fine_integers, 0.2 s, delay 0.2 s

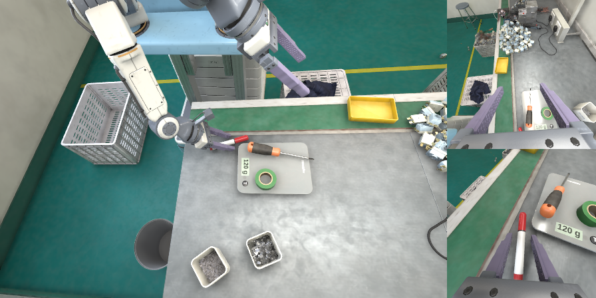R 605 188 15, -25 59 -77, 92 38 0, 40. L 607 364 334, -4 66 -75, 100 7 1, 80. Camera 946 307 669, -42 -18 -89, -15 98 -13
60474,18804,1519,-13963,-20917,-5095,4000,60679,36441,33441,-17281,-18562,-6624,7966

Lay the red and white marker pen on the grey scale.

60456,18836,1465,-13969,-20922,-5101,0,60681,36441,33439,-17280,-18561,-6623,7966
